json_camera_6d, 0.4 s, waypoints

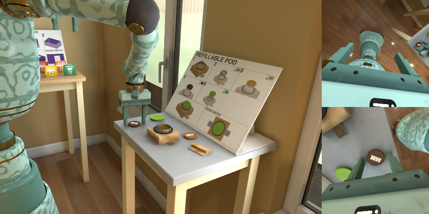R -101 55 975, -4 94 34, -94 8 -33, 60. L -404 -334 1071, -3 94 34, 86 20 -47, 110. Base. Camera 403, 3 -94 -34
{"right": {"position": [-0.101, 0.055, 0.975], "rotation": [0.334, 0.330, -0.883, -0.942, 0.077, -0.328], "gripper": 0.060}, "left": {"position": [-0.404, -0.334, 1.071], "rotation": [0.508, -0.276, 0.816, 0.860, 0.201, -0.468], "gripper": 0.110}, "base": [0.000, 0.000, 0.000]}

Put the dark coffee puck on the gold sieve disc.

{"right": {"position": [-0.100, 0.055, 0.975], "rotation": [0.334, 0.331, -0.882, -0.942, 0.079, -0.327], "gripper": 0.042}, "left": {"position": [-0.404, -0.334, 1.071], "rotation": [0.508, -0.276, 0.816, 0.860, 0.201, -0.468], "gripper": 0.110}, "base": [0.000, 0.000, 0.000]}
